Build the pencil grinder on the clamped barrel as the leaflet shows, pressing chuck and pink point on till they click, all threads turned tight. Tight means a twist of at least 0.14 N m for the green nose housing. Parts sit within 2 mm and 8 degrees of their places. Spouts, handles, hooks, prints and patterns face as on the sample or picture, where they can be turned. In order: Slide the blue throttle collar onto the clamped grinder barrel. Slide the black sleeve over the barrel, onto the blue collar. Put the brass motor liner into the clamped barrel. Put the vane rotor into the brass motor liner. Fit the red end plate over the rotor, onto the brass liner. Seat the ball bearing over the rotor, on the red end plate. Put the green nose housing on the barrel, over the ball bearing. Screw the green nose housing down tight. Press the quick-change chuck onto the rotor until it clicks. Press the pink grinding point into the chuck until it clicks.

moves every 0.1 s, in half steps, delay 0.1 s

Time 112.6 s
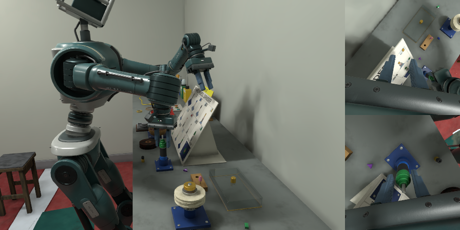C516 R488608504499600500406500535035e493535431 L535552519526588460416499446031e490545596

R500500500500504500500
R503500499498538499500
R503500499498582499500
R503500499498606499500
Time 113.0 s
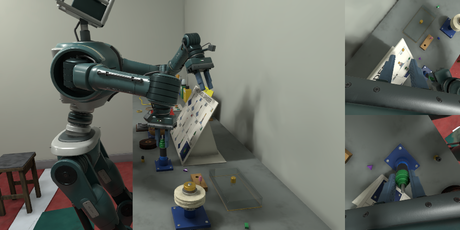C516 R488608504499600499415500552027e493536431 L535552519526588460416499446031e490545596

R503500499498612499500
R503500499498610499500e496514494
R503500499498612499500
R503500497498612499500
